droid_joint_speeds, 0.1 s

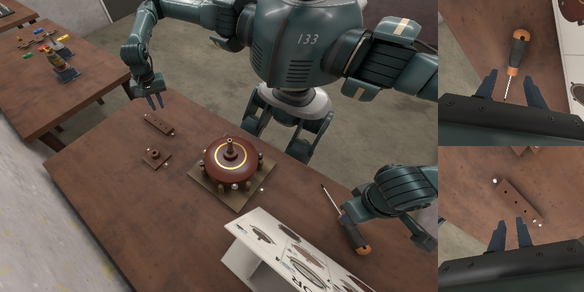R joints 108 82 -111 123 -89 86 -16, 349 -355 98, 0 0 -100, 84 -55 0, 20. L joints 120 86 -127 129 -92 89 97, 300 362 76, -10 5 -99, 81 -58 -12, 50. Torso joints 379. Base. Camera 604 220 623, -39 -41 -82, -64 77 -8

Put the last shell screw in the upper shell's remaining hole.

[-0.21, 0.14, -0.02, -0.55, -0.14, -0.19, -0.05, 0.82, 0.00, 0.01, 0.00, 0.01, 0.00, 0.00, 0.00, 0.54, 0.000, 0.000, 0.000, 0.00]
